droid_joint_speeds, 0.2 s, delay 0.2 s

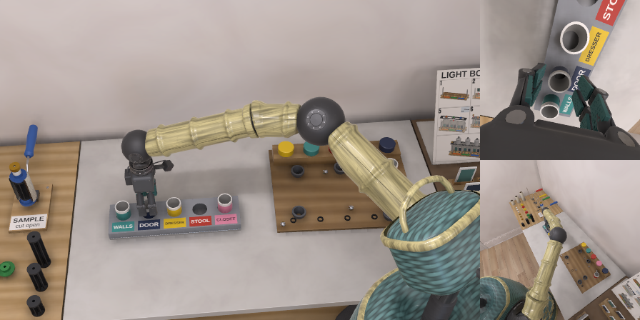R joints 111 -4 53 61 -51 -70 -8, 873 180 86, 0 0 -100, -86 51 0, 60. Torso joints 549. Base. Camera -207 633 1551, 54 -39 -75, -59 -81 0

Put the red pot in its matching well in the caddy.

[0.22, 0.42, -0.02, 0.65, -0.11, 0.14, 0.12, 0.46, -0.004, 0.000, 0.000, 0.00]
